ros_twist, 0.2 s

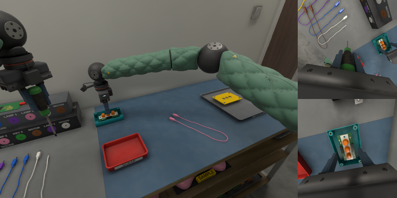R 923 91 70, 0 0 -100, 99 -15 0, 62. L 762 314 265, 0 0 -100, 55 -84 0, 29. Base. Camera 267 210 487, 74 -44 -51, -53 -85 -4

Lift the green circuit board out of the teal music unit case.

right_twist: {linear: {x: -0.004, y: -0.001, z: -0.073}, angular: {x: -0.01, y: 0.00, z: -0.02}}
right_gripper: {position: 0.062}
left_twist: {linear: {x: 0.000, y: 0.000, z: 0.000}, angular: {x: 0.00, y: 0.00, z: 0.00}}
left_gripper: {position: 0.010}
cmd_vel: {linear: {x: 0.000, y: 0.000}, angular: {z: 0.00}}
